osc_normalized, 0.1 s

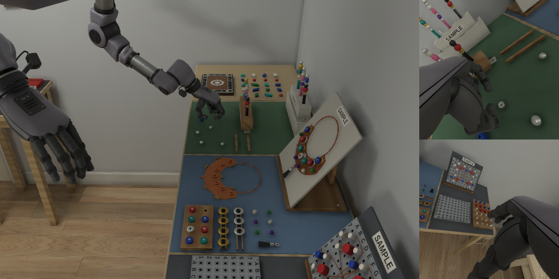R 430 -399 373, 0 0 -100, 100 0 0, 96, tips 15 -12 123, 26 105 124, 5 106 125, -16 106 122, -40 102 103. L 316 349 38, 3 1 -100, -86 -50 -3, 11, tips 16 -28 108, 22 -64 109, 5 -43 74, -11 -40 66, -27 -38 59. Base. Camera 942 -742 777, -42 72 -55, 87 49 -1

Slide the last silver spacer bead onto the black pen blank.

[0.000, 0.000, 0.000, 0.000, 0.000, 0.000, -1.00, 0.000, 0.000, 0.000, 0.000, 0.000, 0.000, 0.000, 0.000, 0.000, 0.000, 0.000, 0.000, 0.000, 0.000, 0.000, -0.001, 0.000, -0.039, 0.000, 0.000, 0.000, 0.77, 0.000, 0.000, 0.000, 0.000, 0.000, 0.000, 0.000, 0.000, 0.000, 0.000, 0.000, 0.000, 0.000, 0.000, 0.000, 0.000, 0.000, 0.000]
